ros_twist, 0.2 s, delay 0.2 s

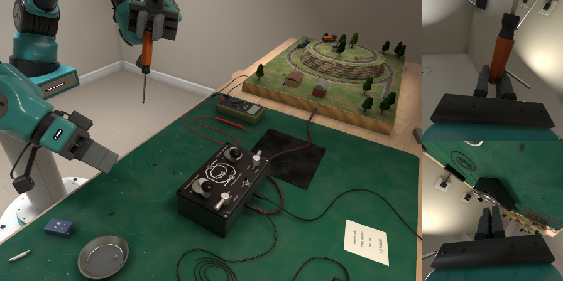R 856 -238 124, 75 34 -57, -66 45 -60, 4. L 839 -76 320, 51 -85 8, 85 50 -16, 17. Camera 1196 -489 465, -37 71 -60, 87 49 4

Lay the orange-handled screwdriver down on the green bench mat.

right_twist: {linear: {x: 0.043, y: -0.105, z: -0.032}, angular: {x: -0.59, y: 0.38, z: -0.03}}
right_gripper: {position: 0.000}
left_twist: {linear: {x: 0.042, y: -0.002, z: -0.108}, angular: {x: -0.41, y: 0.87, z: -0.25}}
left_gripper: {position: 0.000}
